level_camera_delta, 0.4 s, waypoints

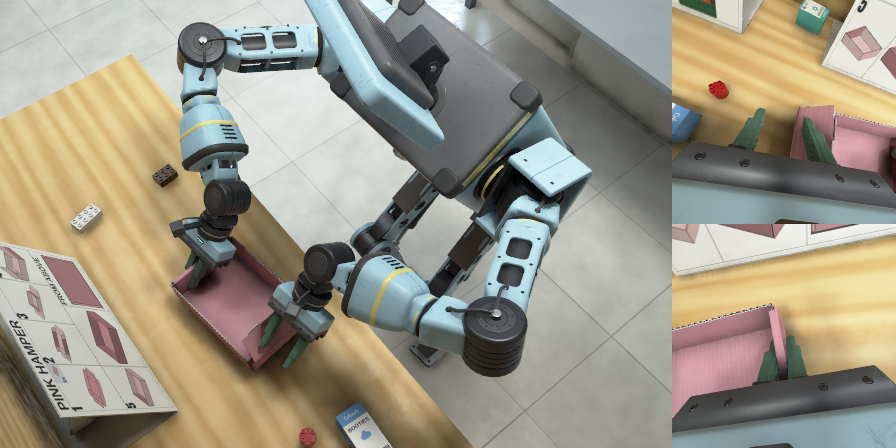R -299 1320 693, -43 79 -44, -71 2 71, 10. L -105 1248 505, -46 74 -49, -73 0 69, 52. Base. Camera 2146, 0 85 53, 100 0 0

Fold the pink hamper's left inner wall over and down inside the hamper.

R500513501496499504498 L470513527500500500501 B500500500
